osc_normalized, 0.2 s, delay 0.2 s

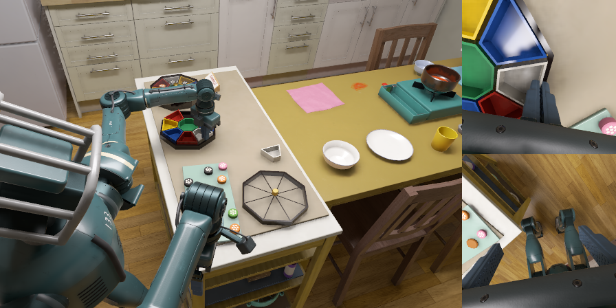R 352 21 254, 0 0 -100, 0 -100 0, 110. L 203 644 48, 0 1 -100, 85 -52 0, 2. Base. Camera 438 -337 937, -10 71 -70, 98 18 5

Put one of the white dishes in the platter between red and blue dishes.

[0.000, 0.000, 0.000, 0.000, 0.000, 0.000, -1.00, 0.000, 0.000, 0.000, 0.004, -0.006, -0.002, 0.64, 0.000, 0.000, 0.000]
